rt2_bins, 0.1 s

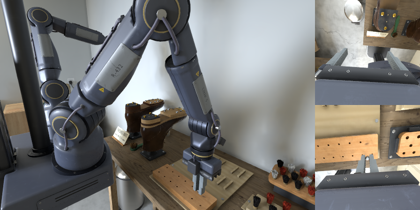R 338 -412 73, 0 0 -100, -1 -100 0, 10. L 363 257 341, 0 0 -100, 0 -100 0, 110. Base. Camera -43 -671 473, 61 75 -27, 78 -63 0

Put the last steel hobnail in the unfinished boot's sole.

0 136 142 137 128 128 128 254 128 128 128 128 128 128 0 128 128 128
